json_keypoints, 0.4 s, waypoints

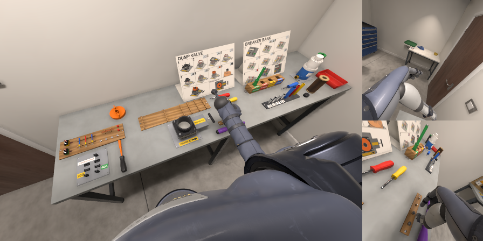R 444 -479 921, 1 -5 -100, -1 -100 5, 9, tips 16 30 124, 16 64 125, 6 43 74, -10 40 66, -22 39 59. L 397 404 1463, 74 40 -54, 48 -88 0, 96, tips 15 12 123, 21 -106 124, 4 -106 125, -13 -107 122, -28 -104 102. Base. Head -22 57. Camera 114 -26 1615, 50 -21 -84, -38 -92 0
{"right": {"points": [443.1, -473.0, 1041.1, 444.3, -464.9, 920.5, 443.9, -493.4, 922.0], "thumb": [15.6, 30.1, 124.0], "index": [15.6, 64.1, 125.0], "middle": [6.1, 43.3, 74.3], "ring": [-9.9, 40.2, 65.9], "little": [-21.6, 39.4, 59.3]}, "left": {"points": [308.7, 355.6, 1528.0, 425.2, 353.0, 1463.2, 369.6, 454.9, 1463.3], "thumb": [15.1, 12.0, 123.1], "index": [21.1, -105.7, 124.2], "middle": [4.0, -106.2, 125.3], "ring": [-12.5, -106.9, 121.5], "little": [-28.1, -104.4, 102.2]}, "base": [0.0, 0.0, 0.000], "head": [-0.390, 1.000]}

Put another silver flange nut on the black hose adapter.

{"right": {"points": [445.4, -472.7, 999.7, 445.1, -465.2, 879.1, 444.7, -493.7, 880.7], "thumb": [15.6, 30.2, 124.0], "index": [15.5, 63.8, 125.0], "middle": [6.1, 43.4, 74.5], "ring": [-9.9, 40.2, 65.2], "little": [-20.9, 38.9, 59.5]}, "left": {"points": [309.5, 355.4, 1527.9, 425.9, 352.9, 1463.1, 370.3, 454.7, 1463.1]}, "head": [-0.388, 0.998]}
